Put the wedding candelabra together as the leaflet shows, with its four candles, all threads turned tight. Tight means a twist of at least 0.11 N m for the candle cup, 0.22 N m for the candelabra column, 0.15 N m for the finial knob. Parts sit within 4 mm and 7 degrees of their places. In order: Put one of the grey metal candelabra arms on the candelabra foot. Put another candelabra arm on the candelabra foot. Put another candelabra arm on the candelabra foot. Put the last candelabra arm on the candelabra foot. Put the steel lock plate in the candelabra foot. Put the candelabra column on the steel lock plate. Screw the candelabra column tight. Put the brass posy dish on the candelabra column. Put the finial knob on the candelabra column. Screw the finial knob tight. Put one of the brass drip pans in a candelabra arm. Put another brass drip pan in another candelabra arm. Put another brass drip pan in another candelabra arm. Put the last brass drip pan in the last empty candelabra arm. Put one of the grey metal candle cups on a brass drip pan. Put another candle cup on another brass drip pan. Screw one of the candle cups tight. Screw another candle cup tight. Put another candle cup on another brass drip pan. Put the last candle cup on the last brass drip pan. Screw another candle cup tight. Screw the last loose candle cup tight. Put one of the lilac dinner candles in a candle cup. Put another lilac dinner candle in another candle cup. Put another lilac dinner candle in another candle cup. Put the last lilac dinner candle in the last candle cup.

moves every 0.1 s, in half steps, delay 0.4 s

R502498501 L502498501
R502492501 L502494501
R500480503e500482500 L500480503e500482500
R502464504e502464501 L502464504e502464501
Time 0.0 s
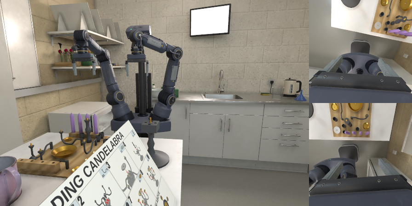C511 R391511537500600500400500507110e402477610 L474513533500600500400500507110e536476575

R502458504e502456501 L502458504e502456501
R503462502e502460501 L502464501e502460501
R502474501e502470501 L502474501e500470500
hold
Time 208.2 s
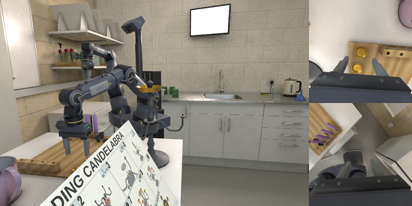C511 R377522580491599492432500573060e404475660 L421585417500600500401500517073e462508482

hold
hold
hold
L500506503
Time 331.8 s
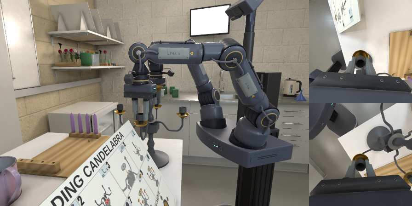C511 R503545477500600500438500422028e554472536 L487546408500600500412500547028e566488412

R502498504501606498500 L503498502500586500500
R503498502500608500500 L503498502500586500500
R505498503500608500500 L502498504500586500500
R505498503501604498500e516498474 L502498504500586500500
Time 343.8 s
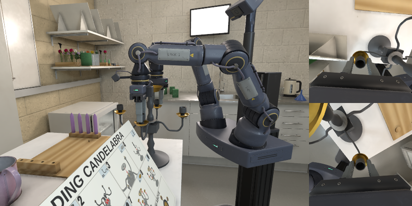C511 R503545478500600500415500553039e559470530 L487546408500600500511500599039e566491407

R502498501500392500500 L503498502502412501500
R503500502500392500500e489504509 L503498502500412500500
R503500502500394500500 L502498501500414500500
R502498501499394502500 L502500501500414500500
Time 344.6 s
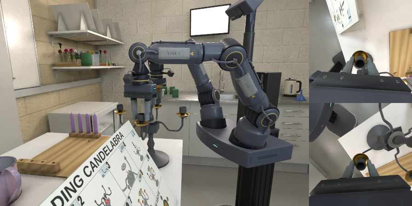C511 R503545478500600501450501413039e553472536 L487546408500600500407500536039e566488412

L504498501
R504498501500500500481 L503500502500500500481
L502500501
hold
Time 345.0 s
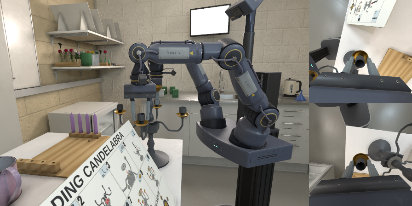C511 R503545478500600500505500400039e551474538 L487546408500600500400500490039e566488414

R502500501
hold
hold
L502498501
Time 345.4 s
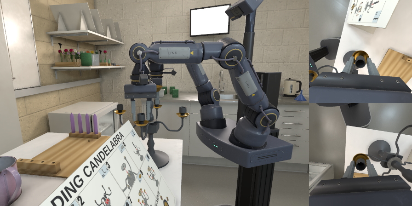C511 R503545477500600500506500400029e551474538 L487546408500600500401500490039e566487414

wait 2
R502498501500546500500 L502498501500536500490
R502498501500590500500 L502498501500572500500
R502498501500606500500 L502498501500586500500
R502498501500606500500 L502498501500588500500
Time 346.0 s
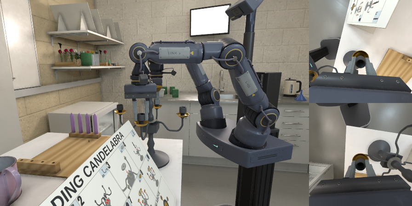C511 R503545478500600500506500400028e551474539 L487546408500600500401500490028e566487414

R502498501500606500500e515492481 L502498501500586500500e498510482
R502498501500606500500 L502498501500586500500
R503498502502608501500 L503498502500588500500
R503498502502606501500 L503498502500586500500
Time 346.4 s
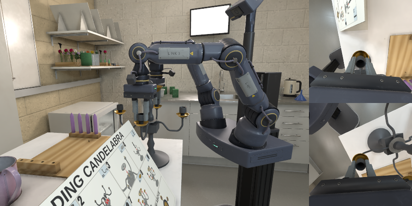C511 R503545477500600500445500416028e552473537 L487546408500600500408500540028e566488413

R503498502500606500500 L503498502500586500500
R502498504500608500500 L503498502500588500500
R502498504500608500500 L503498502500588500500
R503498502500606500500 L503498502500586500500
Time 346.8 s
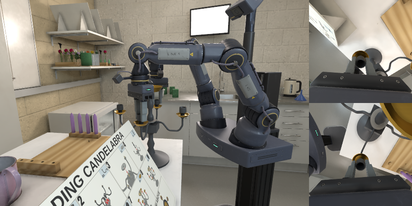C511 R503545477500600500402500480028e556471534 L487546408500600500451500587028e566489410

R503498502500604500500 L502498501500584500500
R502498501500606500500e516500474 L502498501500586500500
R500498503500608500500 L503498502500588500500
R502498501500610500500 L503498502500588500500
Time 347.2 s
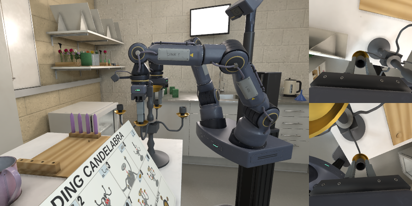C511 R503545477500600500418500557028e559470531 L487546408500600500514500599028e566491407

R503498502500606500500 L502498504500586500500e496512485
R503498502500606500500 L502498504500588500500
R502498501500606500500 L503498502502586501500
R502498501500608500500 L503498502500586500500
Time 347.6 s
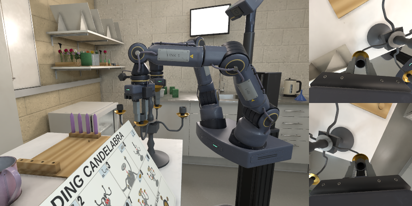C511 R503545477500600500484500599028e562470527 L487546408500600500572500570028e566492405

R502498501500608500500 L502498504500588500500
R502498501500604500500e517504465 L500498503500586500500
R502498501500604500500 L502498504501586498500
R502498501500608500500 L502498504501588498500
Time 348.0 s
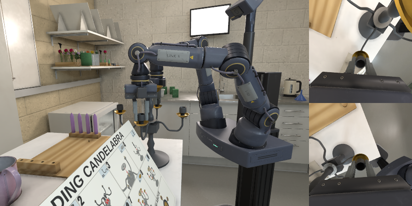C511 R503545478500600500560500580028e565469522 L487546408500600500599500512028e566494403

R502498501500606500500 L503498502500586500500
R503500502500600500511 L503498502502582501511
R503498502500564500500 L503498502502552501500
L502496504500518500500
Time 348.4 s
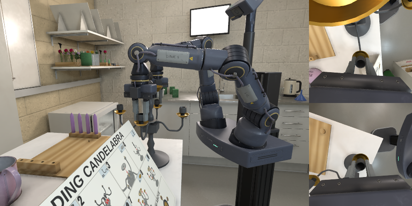C511 R503545477500600500599500513028e569470516 L487546408500600499586500450028e565496401

R500500503500504500500
L502498501
hold
R503498502500492500500 L502500501500496500500
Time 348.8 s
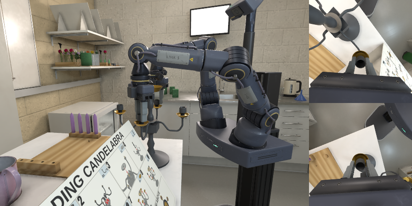C511 R503545477500600500590500457039e573471510 L487546408499600500554500416030e565497399

R503498502500456500500 L503498502500478500500e495508497
R502498504500416500500 L503498502500458500500
R500498503500396500500 L502498501500448500500
R502498501500396500500 L500498503500448500500
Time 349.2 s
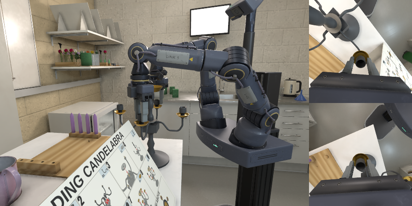C511 R503545477500600500590500457039e573471510 L487546408500600500554500416039e565497400

R502500501499396502500 L502498501500448500500
R502498501499394502500 L503498502500448500500
R503498502500394500500 L503498502500448500500
R502498504500394500500 L500498503500448500500
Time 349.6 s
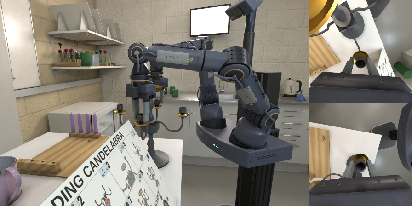C511 R503545478500600500599500517039e570470515 L487546408500600500577500436039e565497400

R500500503500392500500e484502516 L502498501500446500500
R502500501500396500500 L502498501500448500500
R504498501500394500500 L503498502500448500500
R503498502500396500500 L503500502500448500500
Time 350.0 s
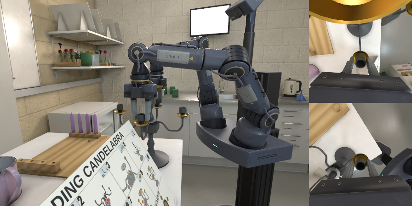C511 R503545478500600500557500582039e566469521 L487546408500600500596500471039e565496401

R500498503500396500500 L503498502500448500500
R502498501500396500500 L502498501500448500500
R502500501500392500500 L502498501499448502500
R502500501500394500500 L502498501499448502500
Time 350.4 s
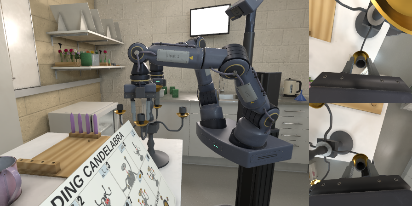C511 R503545478500600500481500598039e563470526 L487546408500600500599500511039e565495402

R502498501500394500500 L503498502500448500500
R502498501500396500500 L502498501500448500500
R503498502500396500500 L502498501500448500500
R503498502500392500500e490504510 L502498501500448500500
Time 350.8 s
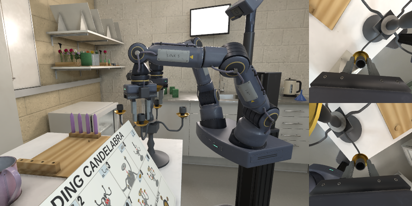C511 R503545478500600500417500555039e559470530 L487546408500600500588500548039e566493404

R502500501499392502500 L503498502500448500500
R502500501500394500500 L503498502502448501500
R500498503500394500500 L502500501500448500500
R502498501500396500500 L502500501500448500500e497502500
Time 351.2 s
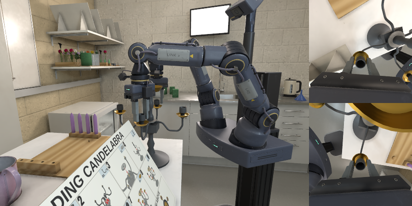C511 R503545478500600500402500480039e556471533 L487546408500600500562500578039e566492405

R502498501500394500500 L502498501500446500500
R503500500500404500500 L503498500500452500500
R502500501498438499500 L503498502500470500500
R503498502500476500500
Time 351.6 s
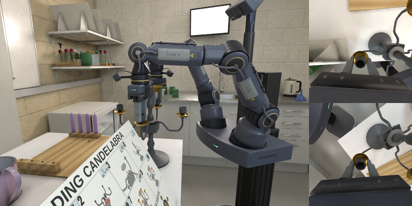C511 R503545478500600500447500415039e553472536 L487546408500600500527500596039e566491407

R503498502
R503498500499500502481 L503498500500500500481
hold
hold
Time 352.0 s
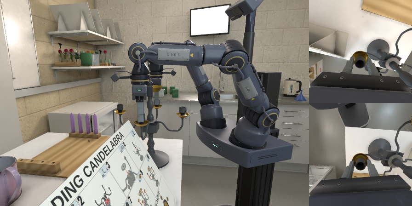C511 R503545478501600500500500400039e551473538 L487546408500600500499500600039e566491407

hold
hold
hold
hold
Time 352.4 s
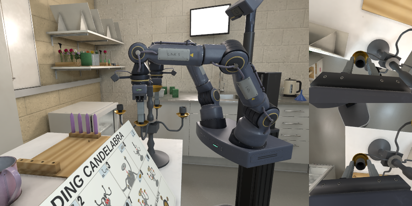C511 R503545477500600500501500400039e551473539 L487546408500600500499500600030e566491407

hold
R503500502500544500500 L502500501500544500500
R503500502500590500500 L502500501500590500500
R503498502501606498500 L503498502500606500500
R502498501501604498500 L503498502500602500500
R502498501500590500500e513496482 L503498502500590500500
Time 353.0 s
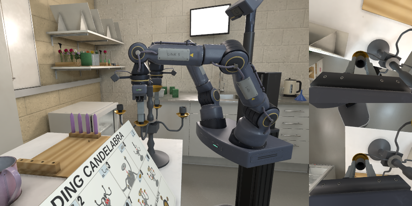C511 R503545477500600500501500400028e551473539 L487546408500600500499500600028e566491407

R502498501500578500500 L502498501500578500500
R502498501500574500500 L502498501500574500500
R502498501500572500500 L502498501502572501500
R502498501500572500500 L503498502502572501500
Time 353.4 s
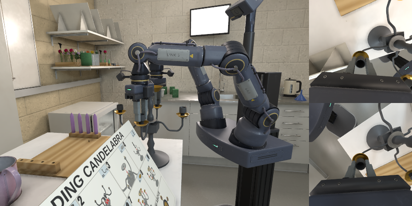C511 R503545478500600500434500425028e553472536 L487546408500600500565500576028e566492405

R502498501500566500500 L503498502500566500500e496512488
R502498501499542502500 L503498502500542500500
L503498502500518500500
R502498501500502500490
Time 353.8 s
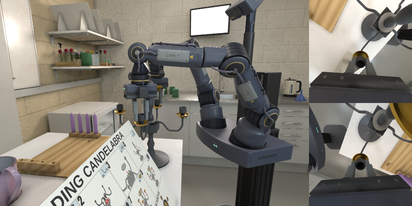C511 R503545478500600500404500472028e556471534 L487546408500600500596500529028e566494403

hold
hold
hold
hold
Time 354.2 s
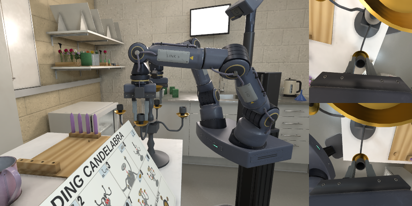C511 R503545478500600500400500502028e557471533 L487546408499600500600501499028e566495402

hold
R502500501500516500500
R502500501500534500500
R500500503499542502500
R500498503499540502500
R500498503500526500500
hold
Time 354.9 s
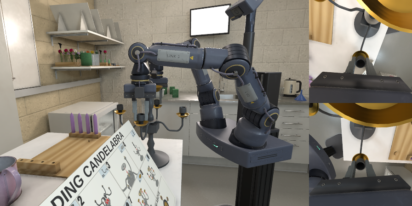C511 R503545477501600500400501507028e557471532 L487546408499600500600501498028e566495402

hold
R499498502500504503513 L503500502501500498513
hold
hold
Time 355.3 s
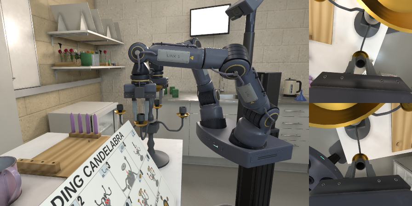C511 R503545478501600500405501530028e558471532 L487546408499600500600501498028e566495402

hold
L502498501
hold
R503498502500500500500 L502496501
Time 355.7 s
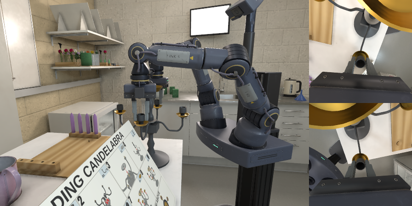C511 R503545477501600500405500531028e558471531 L487546408500600500600500498038e565495402

R503488502 L502486501
R503476502 L503474502
R507464505 L509462504
R511458512500502500519 L521456505500496500519
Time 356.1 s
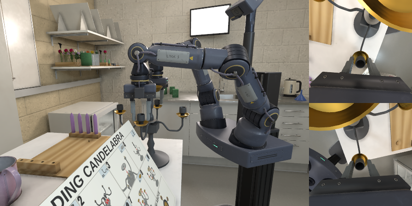C511 R503545478500600500405500532041e558471531 L487546408500600500600500498041e565495402

R523460530497516500500 L545460509500474500500
R536464550496532502500 L571466518503450500500
R550468569495544504500 L587472522504436501500
R556470578495550504500 L592476522504434501500
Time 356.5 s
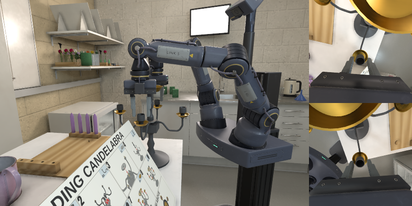C511 R503541478500600500405500532041e559470532 L488541408500600500600500498041e566494403

R556472581495554504500 L593480524504430501500
R556474581495554504500 L592480522503430502500
R556472581497554505500 L591478520503430502500
R556472581497554505500 L592478522503432502500
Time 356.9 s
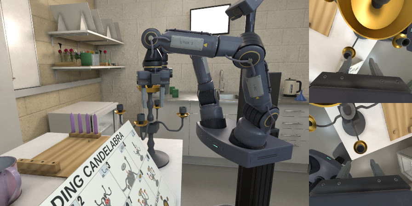C511 R510533488498600498414500551060e567467544 L501534411499600502596500529059e579485402

R552474575497550505500 L594478522503430502500
R545480565499542504500 L593478521503430502500
R531484546500532503500 L592480518503430502500
R519490528499520502500 L589480519502432504500
